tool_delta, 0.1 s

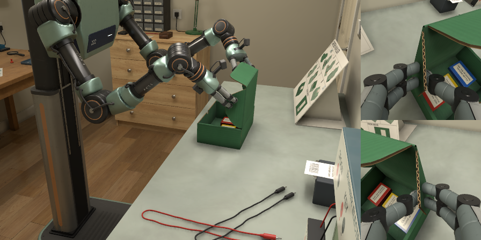R 163 420 1100, 70 65 27, 23 15 -96, 0, tips 0 -7 144, 12 9 145, -12 10 146. L 257 421 1343, 34 66 -67, -81 -15 -56, 0, tips 0 7 145, 12 -8 147, -12 -9 146. Base. Camera 601, 0 41 91, 100 0 0

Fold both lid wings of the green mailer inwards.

R500488508499509521500t500507497i500495498m500491497 L501514507501509479500t500490495i500508497m500508496 B500500500
